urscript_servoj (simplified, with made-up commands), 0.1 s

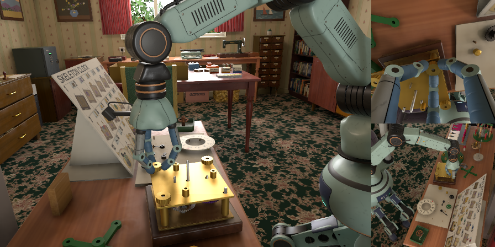R joints -40 30 77 -8 65 146, 431 363 92, -1 0 -100, -23 -97 0, 19, tips 0 -17 146, 16 7 146, -14 9 146. Torso joints 143. Base. Camera 200 816 360, 32 -89 -33, -94 -33 -2
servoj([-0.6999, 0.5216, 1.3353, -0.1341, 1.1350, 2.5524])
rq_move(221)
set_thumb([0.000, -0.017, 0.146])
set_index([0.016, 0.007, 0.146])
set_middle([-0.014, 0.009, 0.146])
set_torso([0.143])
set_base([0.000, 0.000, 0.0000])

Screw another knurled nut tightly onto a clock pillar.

servoj([-0.6992, 0.5203, 1.3373, -0.1336, 1.1324, 2.7524])
rq_move(248)
set_thumb([0.000, -0.004, 0.140])
set_index([-0.003, 0.001, 0.136])
set_middle([0.000, -0.006, 0.136])
set_base([0.000, 0.000, -0.0001])
